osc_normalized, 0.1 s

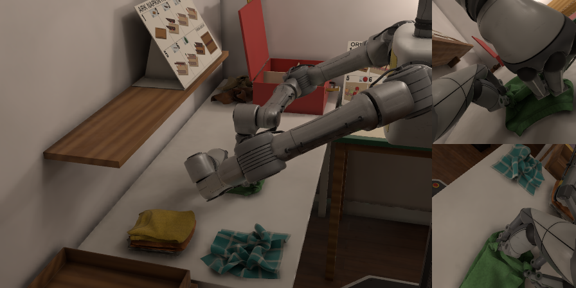R 529 43 39, 0 -42 -91, -1 91 -42, 0, tips 17 40 134, 25 51 135, 5 51 135, -11 51 131. L 631 20 40, 0 -47 -88, -1 88 -47, 0, tips 18 -44 134, 26 -58 137, 7 -51 135, -11 -51 132. Base. Camera 185 1414 888, 29 -85 -45, -95 -30 -4

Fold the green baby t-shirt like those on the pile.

[0.002, 0.020, -0.002, 0.061, 0.001, 0.000, 1.00, -0.013, -0.063, 0.048, 0.018, 0.054, 0.029, 0.003, 0.049, 0.021, 0.000, 0.032, 0.006, 0.002, 0.020, 0.004, 0.061, 0.001, 0.000, 1.00, -0.012, 0.072, 0.044, 0.017, -0.053, 0.032, 0.002, -0.044, 0.020, 0.000, -0.029, 0.002, 0.000, 0.000, 0.000]
